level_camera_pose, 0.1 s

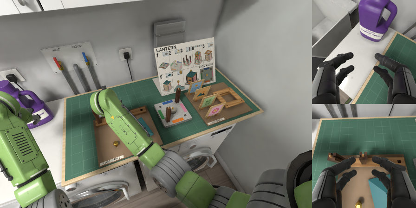R -223 579 471, -21 82 54, 93 0 36, 38, tips 18 -27 146, 18 27 147, -18 27 146, -18 -27 147. L -536 509 332, -46 82 33, 58 0 82, 50, tips 18 33 146, 18 -33 146, -18 -33 147, -18 33 146. Base. Camera 710, 0 75 66, 100 0 0
R444645368479582554593500536038t500500500i500500500m500500500r500500500 L366627333454582533558500582050t500500500i500500500m500500500r500500500 B500500500

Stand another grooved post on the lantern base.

R444648370479582553593500537028t500506499i500491498m500492498r500509498 L366627333454582533558500582049t501500500
